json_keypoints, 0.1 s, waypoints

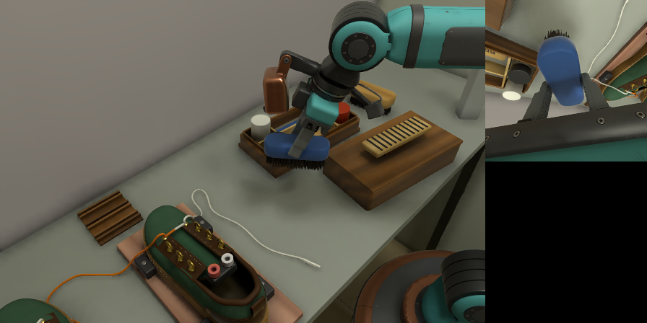R 443 212 164, 31 20 -93, -53 85 1, 46. Camera 128 693 629, 51 -54 -67, -75 -66 -4
{"arm": {"points": [406.2, 188.4, 275.7, 460.4, 184.4, 163.7, 425.6, 240.5, 164.4]}}

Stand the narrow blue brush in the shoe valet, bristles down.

{"arm": {"points": [437.7, 154.1, 286.7, 491.4, 160.8, 175.2, 450.4, 207.4, 175.5]}}
